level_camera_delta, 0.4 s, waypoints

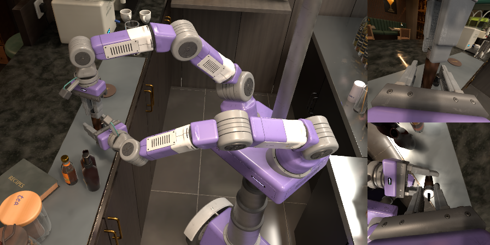R -275 736 830, 0 100 0, -93 0 38, 27. L -281 790 836, -69 14 71, 72 0 69, 56. Camera 890, 2 68 73, 100 -2 0

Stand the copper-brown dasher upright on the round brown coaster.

R499491502500494500474 L520497479499500499500
